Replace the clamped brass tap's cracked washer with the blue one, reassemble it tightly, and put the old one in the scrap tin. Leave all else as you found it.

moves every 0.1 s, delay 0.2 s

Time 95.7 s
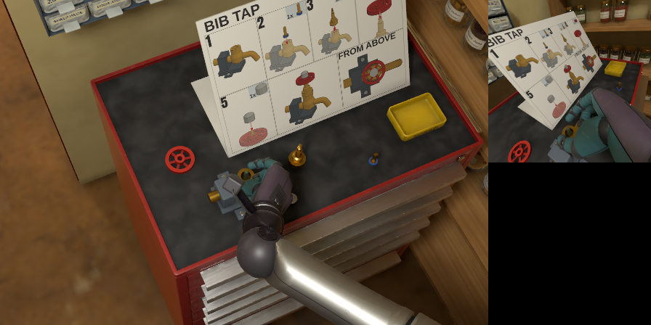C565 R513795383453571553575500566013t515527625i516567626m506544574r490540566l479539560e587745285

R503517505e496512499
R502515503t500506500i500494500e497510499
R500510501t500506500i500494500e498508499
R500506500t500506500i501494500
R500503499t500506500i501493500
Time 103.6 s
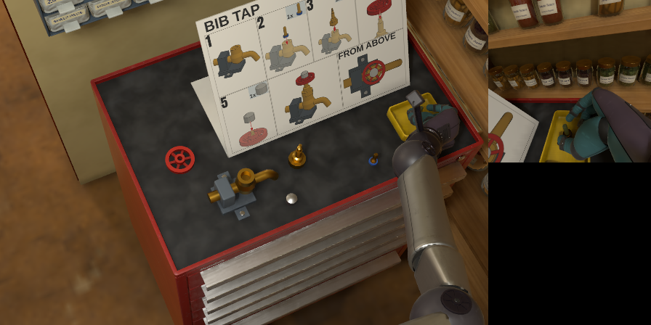C565 R603817429482571568596500526014t515527625i515567626m507543573r490540566l479539559e579746304

R499490498500499500500
R496484496498497499500
R492480492494493498500
R484478485488487494500
R477480478483481491500e509442500
R470485472479475487500
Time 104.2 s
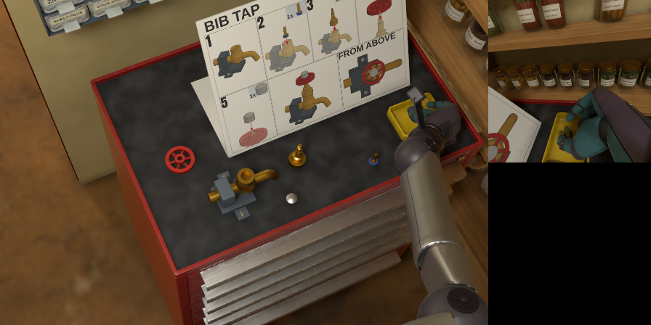C565 R601812427479574564595499531014t515527625i515567626m507543574r490540566l479539559e582736304

R465490468476471483500
R461493465476469479500e492438509
R460494464478468477500e489445508
R463495465481470478500e489456506
R467495469485474479500
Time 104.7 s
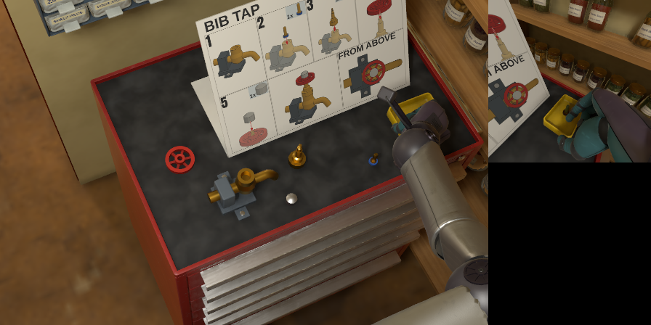C565 R587807414482594528574494567013t515527625i515567626m507543574r490540566l479539559e581709306

R474497477490481483500
R482498484494487488500
R490499491496493494500
hold
hold
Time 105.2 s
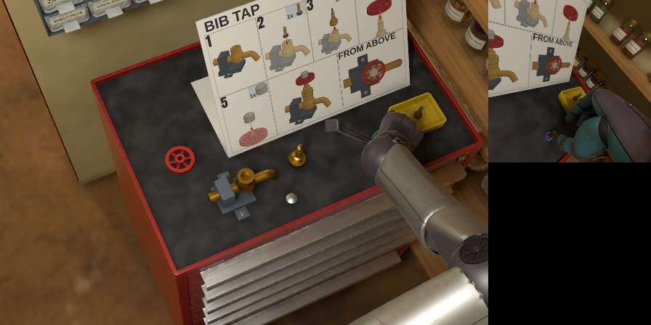C565 R577806402503600508547492588013t515527625i515567626m507543574r490540566l479539559e578698307

hold
hold
R500503500
R502507502
R503514503
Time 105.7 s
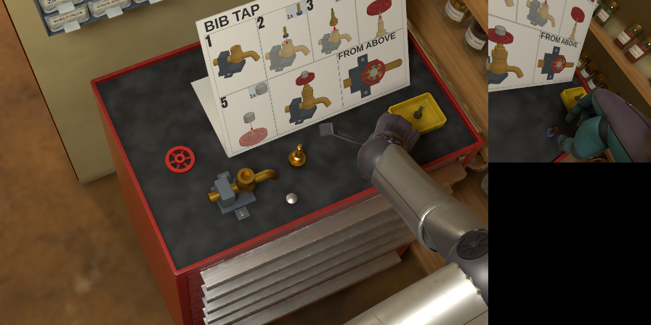C565 R576806402504600507546493589013t515527625i515567626m507543574r490540566l479539559e578698307

R504519504t500505500i500494500
R503521503e504523503
R501520503t499505500i500494500e504523502
R500515501t500505500i501494500e503518501
R500510500t500505500i501494500e501511502
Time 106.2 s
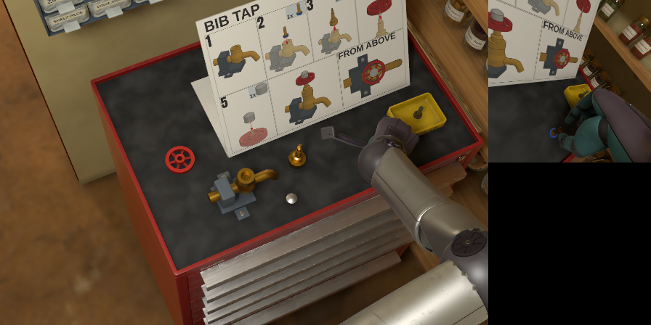C565 R578814404503600506546493589006t515531625i515561626m507543574r490540566l479539559e578706309

R499505499501499500500t500505500i501494500e501507501
Rt500505500i501494500
R500500498500499500500t500502499i500497499
Rt501506498i501493497m500500499r500500499l500500499
Rt501510496i502489495m500500497r500500497l500500497
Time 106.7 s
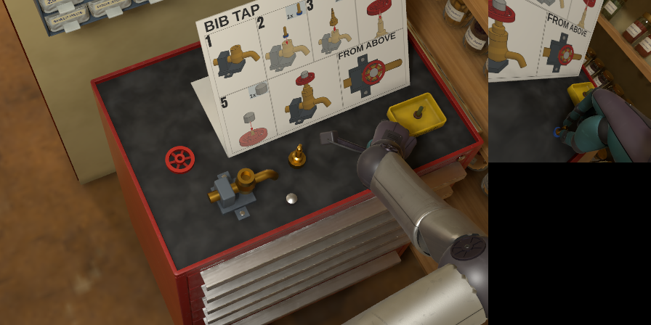C565 R578817404503600507545492589000t515536625i516556627m507543574r490540566l479539559e579708310

R499500499t502514495i502490495l501500497
Rt502516495i502489495m500500497r500500497
Rt501514496i502487495m500500497r500500497l501501498
Rm500500497l501501498
R499496499i502485495m500500497r500500497l500500498
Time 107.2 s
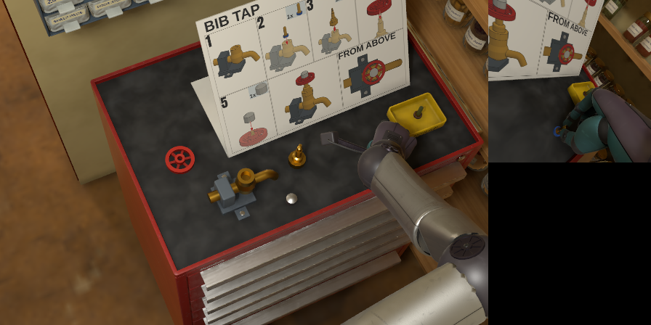C565 R578817404503600507545493589000t515537624i516555626m507544570r490540562l479539556e579708310

R499492499m500500497r500500497l500500498
R495483498500499500500
R489472496500497500500m500500497r500501497l500501498
R480462494500495500500e496467492
R471454491501494500500
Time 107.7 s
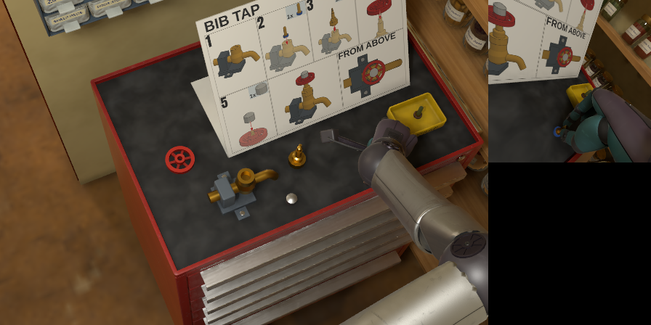C565 R577812404503600507543493590000t515537624i516555626m507544566r490540558l479540553e578703309

R461451489500492500500t502513496m500501498r499501499l500501499
R454451487500491500500
R447456485500490500500e485458491
R443462484500490500500r500502499e486465492
R439470482500490500500e487474495
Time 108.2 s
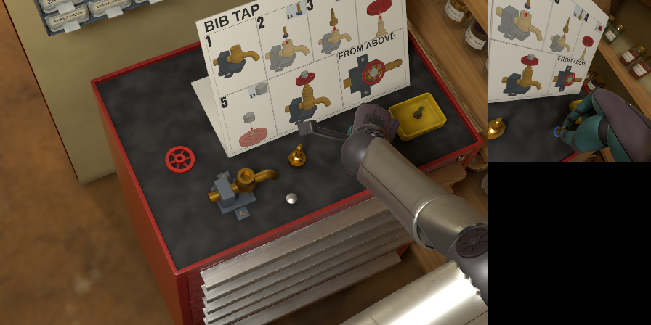C565 R560792399503600508532492594000t515537625i516555626m507545563r490542556l478541551e573685305

R436480482499490500500e488482501
R434493482499489500500e492495507
R435505482500490500500e496507514
R439517483500490500500e499519520
R446524485500491501500e501527523
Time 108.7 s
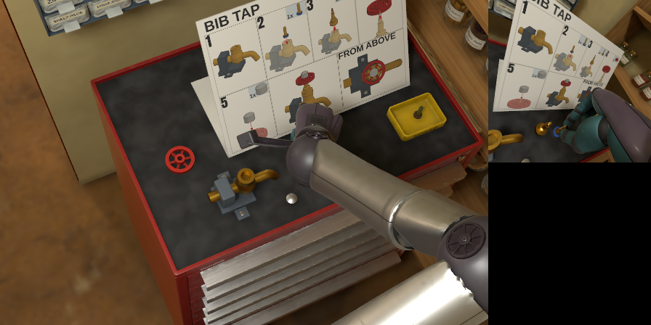C565 R532785392502600508517492598000t515537625i516555626m507545563r490543556l478542551e569679306

R458527488500493501500e501530522
R471525491500495501500e502528518
R483520494500497500500e501521513
R492513497e502515507
R497507498
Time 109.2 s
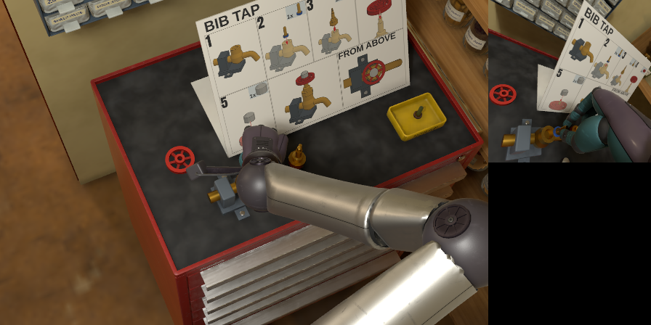C565 R514796387500600508507492599000t515537625i516555626m507545563r490543556l478542551e570690314

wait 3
R500500499
hold
hold
R500501500
R501504500
R501507500
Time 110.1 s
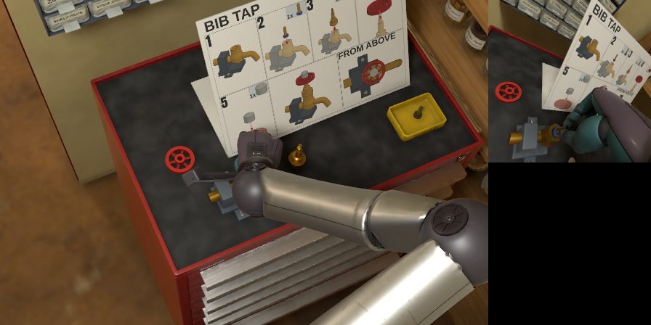C565 R513798387501600508506492599000t515537625i516555626m507545563r490543556l478542551e570693315

R500510499
R499511499
R500510499
R500507499t502510497i502489496
Rt501503499i501496499
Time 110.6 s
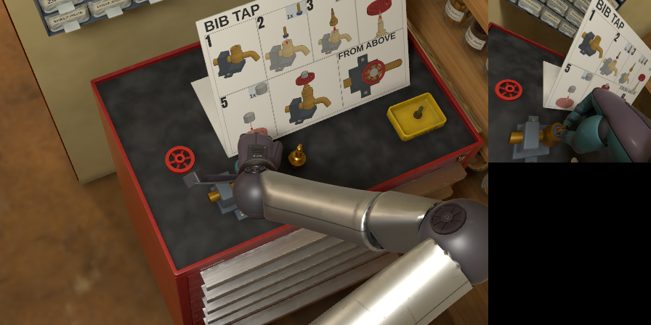C565 R514802387500600508507492599000t515537625i516555626m507545563r490543556l478542551e570696317

R500501499500499500500t500499500i500501500
Rt500497500i500503500
Rt500495500i499505500
Rt500488500i498513499m500499505r500498504l500500503
Rt500492500i499511499m500499504r500499503l500499503
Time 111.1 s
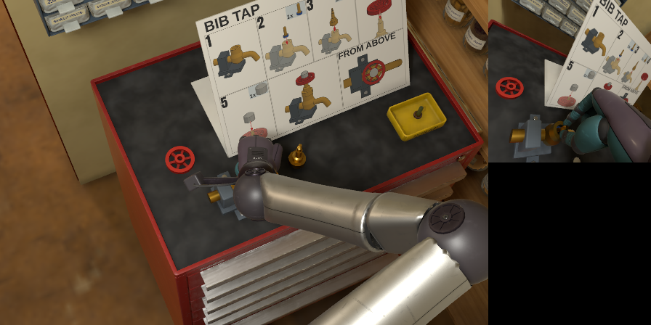C565 R514803387500600507506493600002t515534625i516557626m507545563r490543556l478542551e571697317

Rt500496500i499506499m500499508r500498507l501498506
Ri500501500r500499504
R499498499m499501504r500500504l500500503
R499495499m499500502r500500502l500500502
R499490498m500500502r500500502l500500502
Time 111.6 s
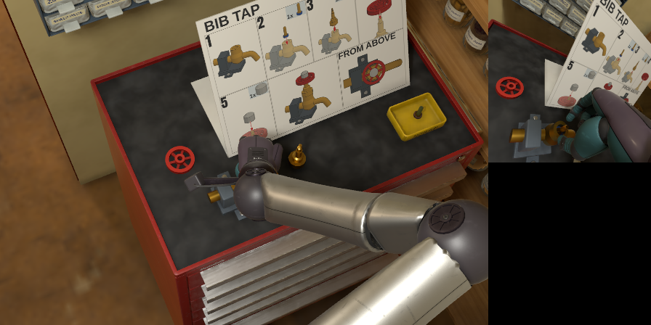C565 R514803387500600507506493600014t515526625i515568625m507543571r490541562l479539557e571697317

R499483497m500500502e500487494
R500478495m500500502r500500502e498481492
R500475494r500499501e497477490
R499476495r500499501
R499481495
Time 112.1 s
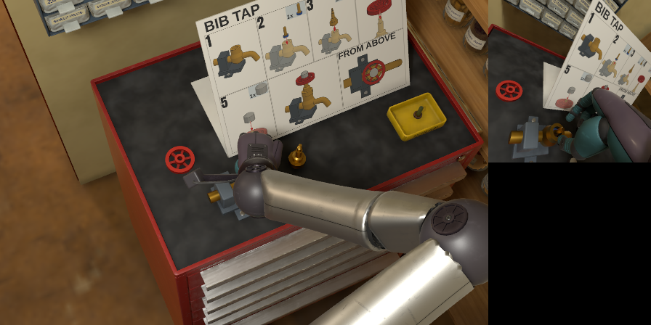C565 R514797387500600508506492600014t515527625i515567626m506543574r490541565l478540559e570690314

R499487496
hold
hold
hold
hold
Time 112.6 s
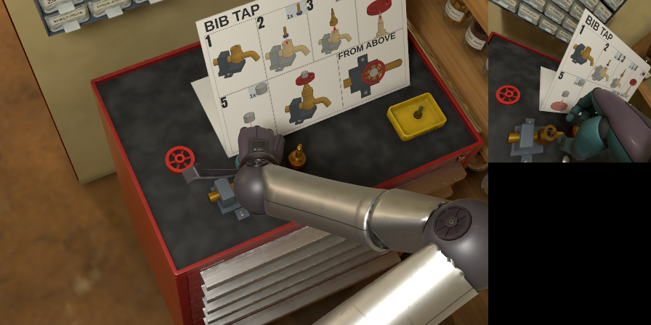C565 R513791385500600507506493600014t515527625i515567626m506543574r490540566l478540559e569685312

Rt500497501i500504501m500500504
Rt500486502i501516502m499503519
Rt500472501i504528501m498522541
Rt500467498i508532498m499547546
Rt500474496i507521497m499559531
Ri505511497m502539510
Rm502522500
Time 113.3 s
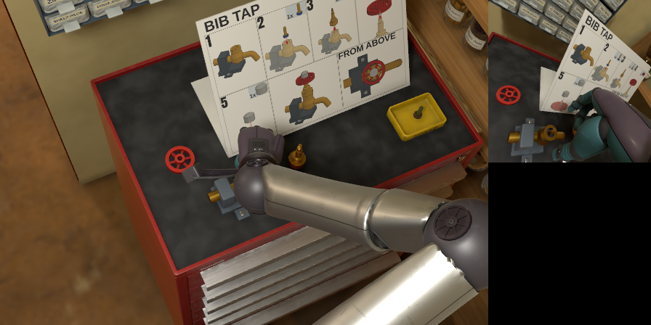C565 R513791385500600507506493600075t515497625i521599626m504574622r490540566l478540559e569685312

hold
hold
R505500502500496500500t500506501i500499500m500497500
R511502505499490500500t500517502i500490500m500488500
R521506511498482500500t500516501
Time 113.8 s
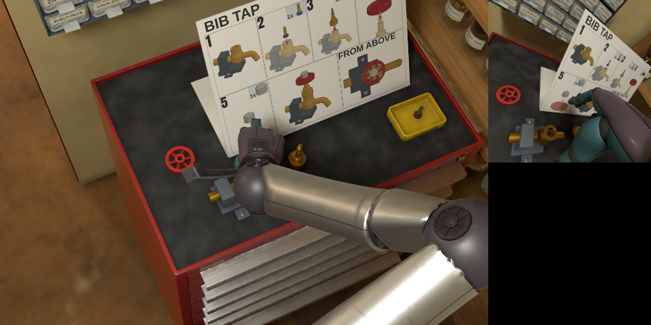C565 R513791385500600507505493600096t515488623i523602625m506606625r490540566l478540559e569685312

R530509516498474500500t500512500i500493499m500488500
R537511520497467500500t500510500i500492499m500488500
R541510523498463499500t500507500i500489500m500488500
R541508525498463499500t500507500i500489500m500488500
R539507523498465499500i500496500m500495500
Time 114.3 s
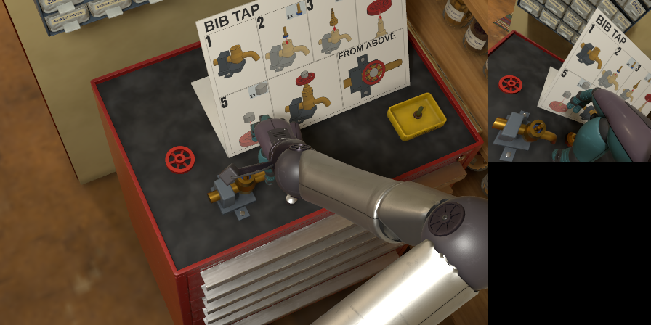C565 R525795392499600503470496595065t515508625i523588625m506588626r490540566l478540559e561677315

R533507517498470499500t500503500i500496500m500496500
R525506510498477499500t500499500i500499500m500499500
R515504505498486499500t500503500i500497500m500496500r500500499
Rt500502500m500499500r500500501
R501500500500498500500t500504500i500498500m500498500r500500499
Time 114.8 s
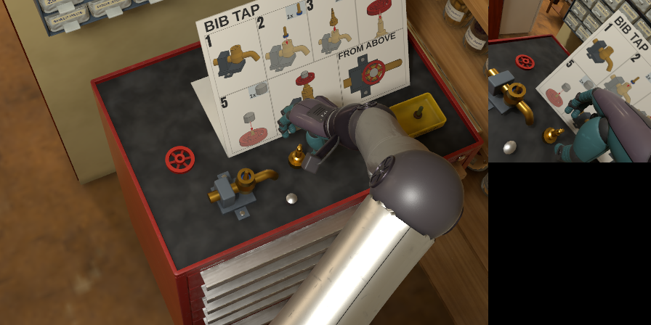C565 R540798401500600500430499572051t515513625i523580626m506579626r490540566l478540559e554682325

R499499499t500501500i501500500m500501500r500500501
hold
hold
R497502500
R496506502
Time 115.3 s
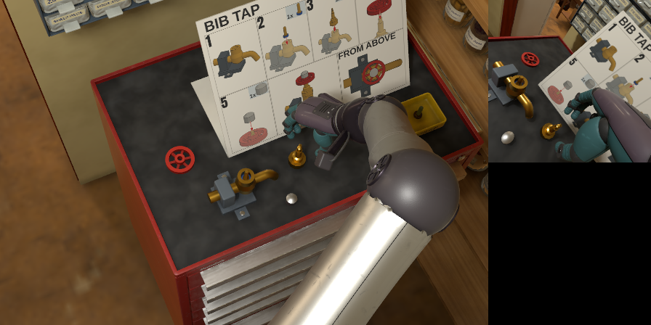C565 R541799401500600500428500569047t515516625i524578626m506578626r490540566l478540559e554682325

R494515503i499500500
R494523503
R495531503
R497536502e503529512
R498536500
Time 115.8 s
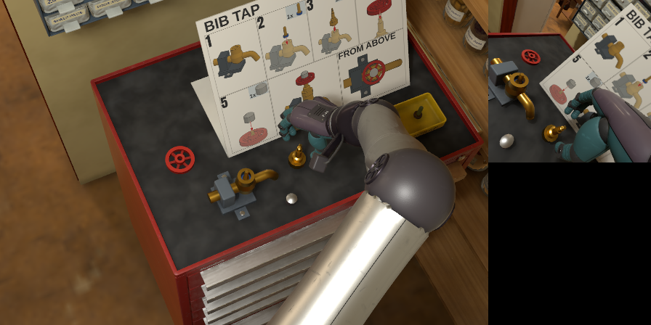C565 R539806403500600500428500569048t515516625i523578626m506578626r490540566l478540559e554689328

R499532499t500505500i500495500m500495500
R500524499
R500516499t500505500i500495500m500495500
R500508499t500504500i500495500m500494500
R499503499500499500500t500504500i500495500m500495500
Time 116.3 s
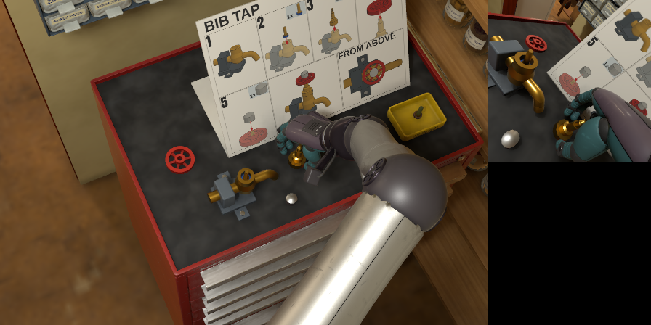C565 R539820403500600500428500569038t515520625i523574626m506573626r490540566l478540559e556699332

Rt500504500i500494500m500494500
R499499498500500500500t500505500i500494500m500494500
Rt499500500i500494500m500497500
Rt500504499i500498499m500498499r500500499
Rt501513497i500495498m500495497r500500498l501500499
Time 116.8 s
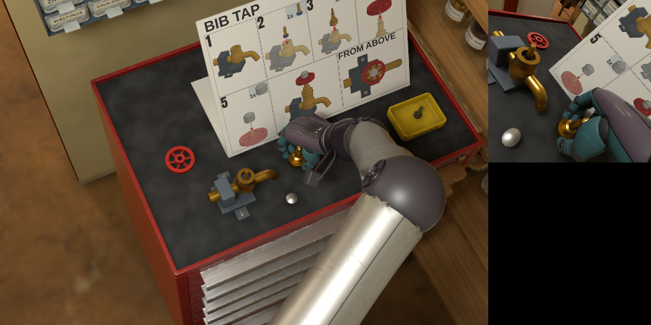C565 R539821403500600500427500569029t515523625i524567626m506567626r490540566l478540559e556700332

R500499499500499499500t503522494i499492497m500491496r500500497l501500497
Rt503523493i499490497m500490496r500500497
Ri498489497m499490496r500500497
Rr500500497l500500498
Rt502521494r500500497l500500498
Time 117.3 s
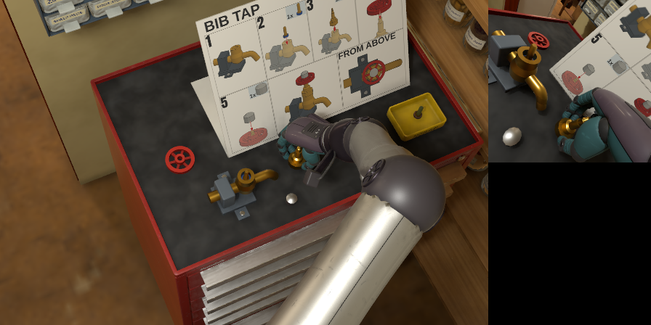C565 R539821403500600499427501568026t515526624i524567625m506566625r490540563l479540556e556700332

R499495499r500500497l500501498
R498489498501498500500
R496480497501491500500r500501497l500501498
R493472495500482500500
R486465491500469500500
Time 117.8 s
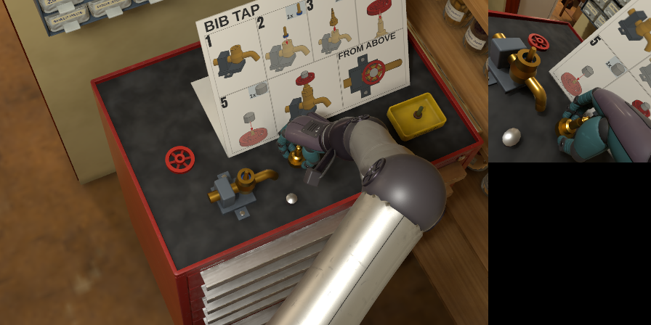C565 R539818403500600500425500566026t515526624i523567625m506566625r490540559l479541554e556698331

R480460488500457500500i499488497r500501499l500501498
R473461483500447500500
R468464480499442500500e473493515
R463470476499439500500m500490497r499501499e468495518
R461474475499439500500
